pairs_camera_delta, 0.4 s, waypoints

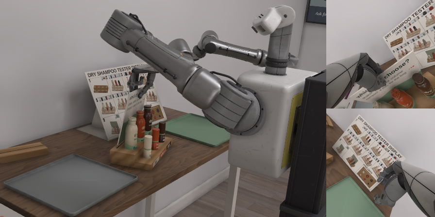R 87 -125 2023, -8 96 28, -94 -16 30, 38, tips 14 23 134, 25 77 135, 7 78 135, -11 43 71. L -97 -56 1655, -30 93 23, 92 34 -19, 0, tips 17 -41 134, 26 -56 136, 6 -56 135, -11 -47 61. Base. Camera 1497, 7 -96 -28

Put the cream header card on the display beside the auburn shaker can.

R: position x=+0 y=+0 z=+0 grip=+1 thumb thumb_x=+0 thumb_y=+0 thumb_z=+0 index index_x=+0 index_y=+0 index_z=+0 middle middle_x=+0 middle_y=+0 middle_z=+0 ring ring_x=+0 ring_y=+0 ring_z=+0 | L: position x=-11 y=+1 z=+5 rotation rx=-0.9 ry=+0.6 rz=-2.4 thumb thumb_x=-2 thumb_y=-16 thumb_z=-6 index index_x=-3 index_y=+8 index_z=-4 middle middle_x=-1 middle_y=+6 middle_z=-3 ring ring_x=+0 ring_y=+0 ring_z=+0 | base forward=+0 left=+0 turn_left=+0.0
